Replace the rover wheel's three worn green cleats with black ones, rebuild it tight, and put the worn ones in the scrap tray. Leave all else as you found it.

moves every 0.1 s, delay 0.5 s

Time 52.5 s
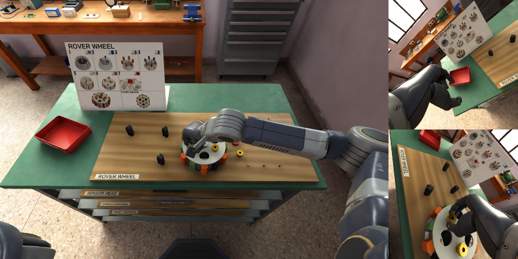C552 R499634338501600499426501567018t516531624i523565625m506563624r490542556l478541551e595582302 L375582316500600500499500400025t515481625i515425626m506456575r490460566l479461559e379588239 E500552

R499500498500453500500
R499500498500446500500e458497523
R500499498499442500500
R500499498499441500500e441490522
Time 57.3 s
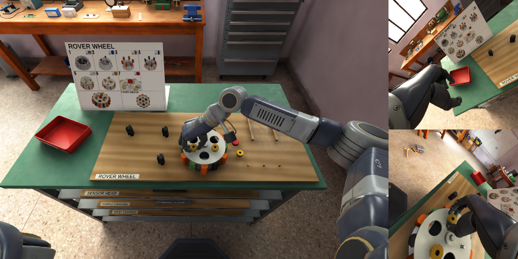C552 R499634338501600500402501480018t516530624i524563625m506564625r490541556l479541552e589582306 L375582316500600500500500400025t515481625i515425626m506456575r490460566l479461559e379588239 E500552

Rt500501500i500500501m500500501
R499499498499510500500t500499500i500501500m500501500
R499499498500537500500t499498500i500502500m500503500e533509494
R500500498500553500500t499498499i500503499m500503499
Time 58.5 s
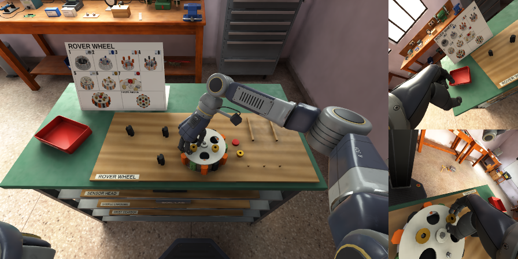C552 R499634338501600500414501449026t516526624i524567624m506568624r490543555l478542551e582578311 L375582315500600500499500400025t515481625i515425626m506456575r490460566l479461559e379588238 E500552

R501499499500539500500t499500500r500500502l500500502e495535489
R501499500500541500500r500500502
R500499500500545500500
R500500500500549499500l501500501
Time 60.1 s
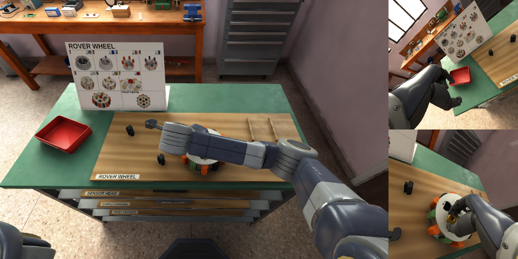C552 R500634338499600501550499587020t515528624i524563625m506565626r490540566l479539559e563600306 L376583316500600500500500400025t515481625i515425626m506456575r490460566l479461559e380588239 E500552

R502500499500453500500r500500497l500500498e548491494
R503500499500443500500
R503500499500442500500t499521493r500501497l500500498e556482486
R502500499500446500500
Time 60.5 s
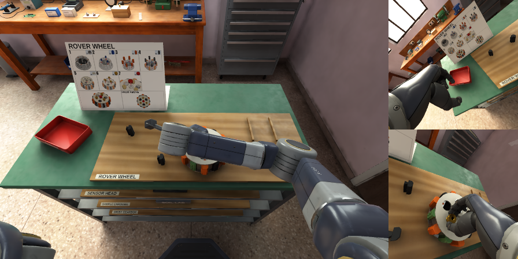C552 R499634338500600501550499587017t516531624i524562625m506564625r490540563l479539556e562600306 L376582316500600500499500400025t515481625i515425626m506456575r490460566l479461559e379588239 E500552

R502500499500450500500
R502500499500454501500t498520493r499501499l500501499e526474496
R502500499500458501500
R502500499500460501500
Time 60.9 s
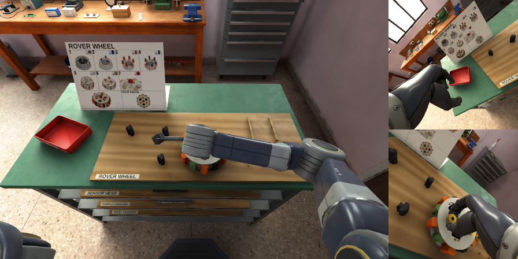C552 R499634338500600500494500600017t517531624i523562625m506563625r491540559l479540554e579597304 L376582316500600500499500400025t515481625i515425626m506456575r490460566l479461559e379588239 E500552

R501500500500461501500t498520493m500488495r500501499l500501499e499487507
R501499500500461501500
R501499500500461500500
R501500500500457500500
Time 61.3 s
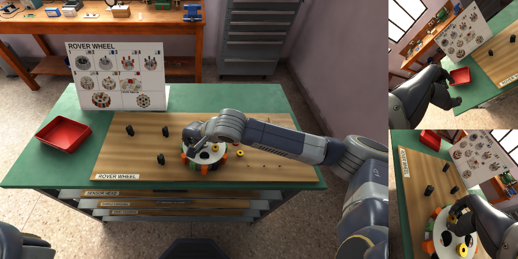C552 R499634338501600500426501567017t516531624i523562624m506564625r490541557l479540552e595587300 L375582316500600500499500400025t515481625i515425626m506456575r490460566l479461559e379588239 E500552

R501500500499450500500e464498522
R500500500499444500500
R500500500500442500500e446487526
R500500499500441501500t498520493i499492498r500501500e442480524
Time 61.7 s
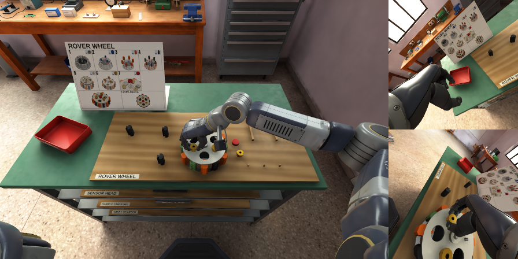C552 R500634338500600500401500514017t515531624i523562624m506564625r490542556l478541551e595581303 L375582316500600500500500400025t515481625i515425626m506456575r490460566l479461559e379588239 E500552

R499500499500440500500
R499499499499453500500t499512497i500496499m500493498e449485511
R499499498499478500500t500501500i500500499m500499500r500499500
R500499498500507500500t500499500i500502500m500501500
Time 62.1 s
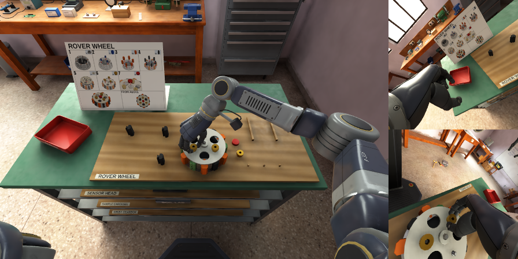C552 R500634338501600500417501444017t515531624i523562624m506564625r490542556l478542551e581580311 L375582316500600500500500400025t515481625i515425626m506456575r490460566l479461559e379588239 E500552

R500500498501535500500t500498500i499503500m500503500
R500500498500551500500t500498499i500504500m500504499e549513488
R501499499500557500500i500503500m500503500
R501499499500557500500t500499499i500501500e553511478
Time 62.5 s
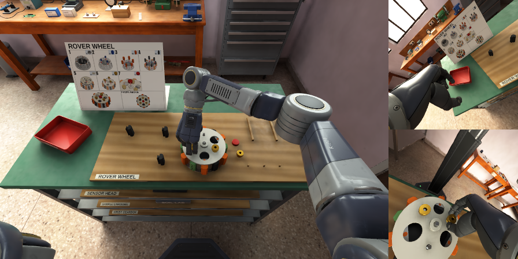C552 R500634338500600500484500401018t515530624i523562625m506564625r490543556l478542551e558573318 L375582316500600500500500400025t515481625i515425626m506456575r490460566l479461559e379588239 E500552

R500499498500556501500t500498500m500501500r500500501l500499501
R500499498500553501500i500501501r500499502e539500479
R501499499500546501500r500499506l500498505
R501499499500540501500i500502501r500499505l501499504
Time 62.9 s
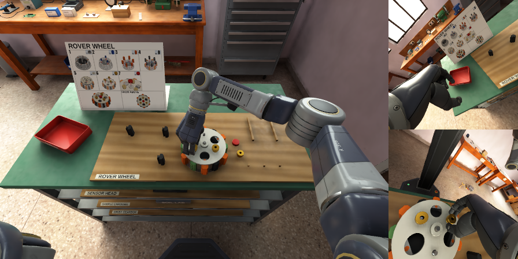C552 R500634338500600500446500416024t515527624i523565624m506567625r490542556l478542551e570576316 L376582315500600500499500400025t515481625i515425626m506456575r490460566l479461559e379588238 E500552

R500500498500538501500l501498504e513501490
R500500498500539500500r500500502l501500504e505524487
R501499498500539500500r500500502l500500504e494544484
R501499500501542500500r500500502e486544487
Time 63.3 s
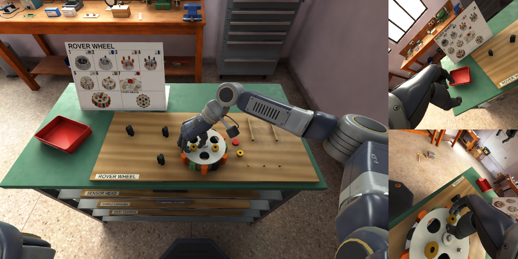C552 R499634338501600500401501484028t515525624i523567625m506569625r490542557l478541552e590579306 L375582315500600500499500400025t515481625i515425626m506456575r490460566l479461559e379588239 E500552

R501500500501546499500r500500502
R501500500500548499500r500500502
R501500500500552500500
R501500500500556499500t500503501i500495500m500496500e448515516
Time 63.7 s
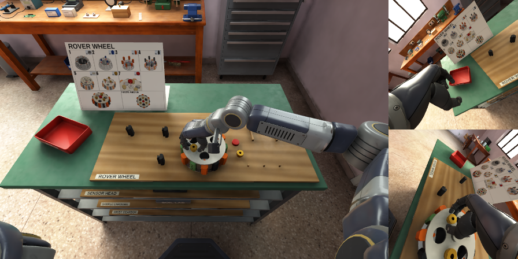C552 R499634338500600499410500543029t515525624i523569626m506569625r490541562l479539557e597581301 L375582316500600500500500400025t515481625i515425626m506456575r490460566l479461559e379588239 E500552

R501500499500558499500i500494500m500495500
R501500498500554499500t500504500i500494499m500495500e443507512
R501501497500536498500t500506500i500496500m500495500
R502500497499511498500t500505499i500497499m500498499
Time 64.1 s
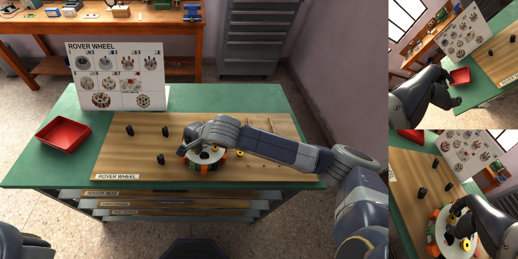C552 R499634338499600500456500590029t515525624i523569626m506569625r490541565l478539560e588597298 L375582316500600500500500400025t515481625i515425626m506456575r490460566l479461559e379588239 E500552

R502500498499480499500t502512496i499493498m500494497r500500498l501500498
R502500498500454500500t502520493i498489496m499490495r500500497e546493493
R502500498500443500500t501519494l501500497
R502500498500442500500t501520493r500500497e555484486
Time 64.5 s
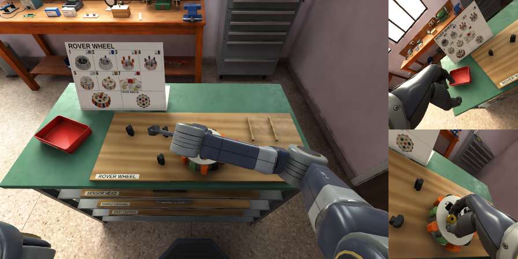C552 R499633338498600501538500593022t515527625i523564626m506565625r490541566l478539560e566603304 L375582316500600500500500400025t515481625i515425626m506456575r490460566l479461559e379588239 E500552

R502499498500445500500t500520493i498489496m500491496r500500497l500500497
R502499499500448500500
R501500499500452500500i498488496r500500497l500500498
R502500499500456500500l500501498
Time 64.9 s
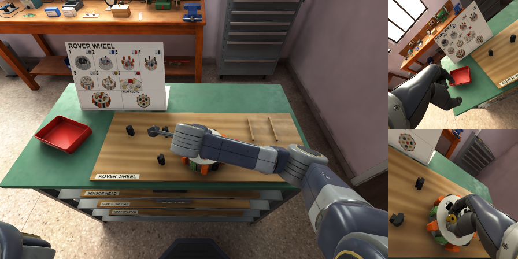C552 R500634338499600500516500599018t516530624i524562625m506564625r490541564l479539558e572602303 L376582316500600500499500400025t515481625i515425626m506456575r490460566l479461559e379588239 E500552

R502499499499458501500t499520493r499501497l500501498
R501499500499458501500
R501499500500458501500m501490496l500501498
R501499499500457501500
